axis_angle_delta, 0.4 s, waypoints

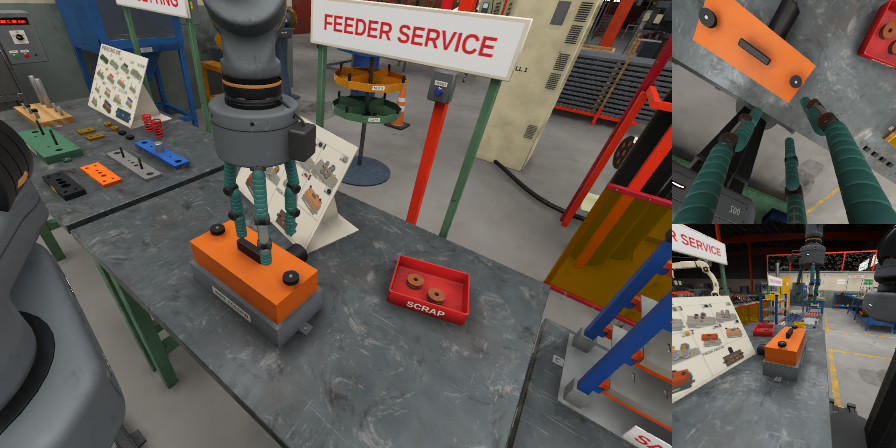R 388 36 1075, 1 0 -100, 99 -10 1, 70. Base. Camera 178 -286 1385, 60 53 -60, 70 -71 7

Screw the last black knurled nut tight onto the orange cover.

done
